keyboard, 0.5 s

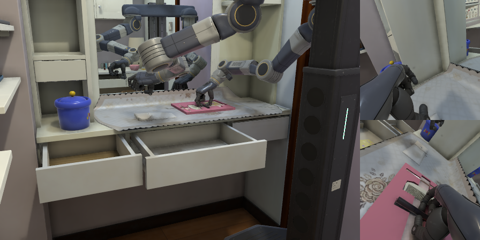R 121 374 1590, -8 100 -5, -94 -9 -33, 4, tips 18 33 107, 19 58 108, 7 45 63, -10 43 56, -22 42 50. L -185 256 1392, -41 81 42, 91 39 14, 30, tips 16 -16 107, 16 -77 108, 6 -44 74, -10 -40 66, -21 -39 60. Base. Camera 1143, 0 27 96, 100 0 0

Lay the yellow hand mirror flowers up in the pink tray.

R> d21 r63 w4 i3 e5 j1 z6 thumb -1 -2 -1 index -1 6 0 middle 0 -2 9 ring 0 -3 6 little 0 -2 5
